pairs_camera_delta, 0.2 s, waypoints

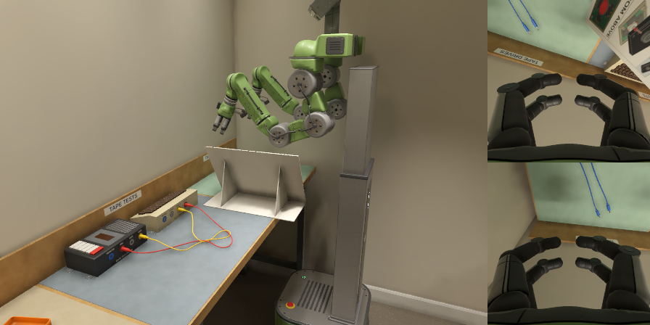R 20 -253 1956, -28 85 45, -31 36 -88, 20, tips 18 -18 131, 18 18 131, -18 18 131, -18 -17 131. L -116 -149 1652, -35 80 49, -19 45 -87, 19, tips 19 18 131, 18 -18 131, -18 -18 131, -18 18 131. Base. Camera 660, -2 -95 -31

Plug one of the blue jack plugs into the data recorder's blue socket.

R: position x=-18 y=+48 z=-5 rotation rx=-0.3 ry=-4.3 rz=-5.5 grip=-1 thumb thumb_x=+0 thumb_y=+0 thumb_z=+0 index index_x=+0 index_y=+0 index_z=+0 middle middle_x=+0 middle_y=-1 middle_z=+0 ring ring_x=+0 ring_y=+1 ring_z=+0 | L: position x=+1 y=+46 z=+12 rotation rx=+4.2 ry=-9.6 rz=-5.8 thumb thumb_x=+0 thumb_y=-1 thumb_z=+0 index index_x=+0 index_y=+0 index_z=+0 middle middle_x=+0 middle_y=+1 middle_z=+0 ring ring_x=+0 ring_y=+0 ring_z=+0 | base forward=+0 left=+0 turn_left=+0.0
